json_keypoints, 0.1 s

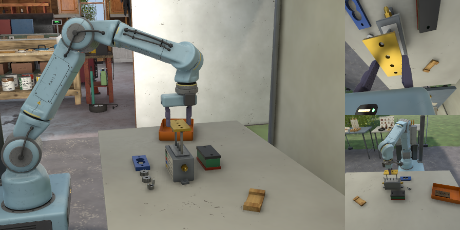R 566 -109 971, 0 1 -100, 100 0 0, 52. Camera 284 -1227 1292, 20 95 -25, 98 -21 -2
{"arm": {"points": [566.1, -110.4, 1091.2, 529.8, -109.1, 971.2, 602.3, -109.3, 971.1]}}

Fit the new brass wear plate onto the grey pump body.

{"arm": {"points": [566.7, -110.4, 1087.7, 534.9, -109.1, 967.8, 597.6, -109.3, 967.6]}}
